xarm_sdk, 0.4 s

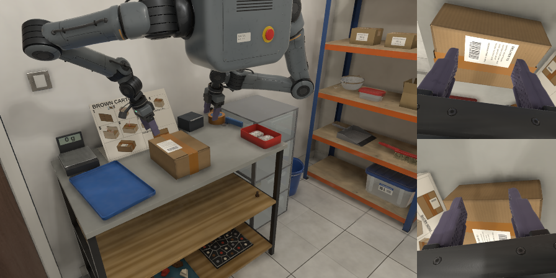R 286 -77 228, 29 3 -96, -96 -7 -29, 56. L 310 210 220, 2 -30 -95, 100 7 0, 70. Base. Camera -770 594 714, 76 -47 -44, -54 -84 -3
right.set_servo_cartesian([285.5, -77.3, 227.9, -163.2, 0.5, -85.9])
right.set_gripper_position(502)
left.set_servo_cartesian([309.6, 210.0, 220.3, -180.0, 17.4, 93.8])
left.set_gripper_position(633)
base.move(0.0, 0.0, 0.0)

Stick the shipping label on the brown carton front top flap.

right.set_servo_cartesian([289.8, -90.7, 231.4, -165.0, 0.2, -85.9])
right.set_gripper_position(637)
left.set_servo_cartesian([310.7, 222.2, 232.4, -180.3, 19.9, 93.7])
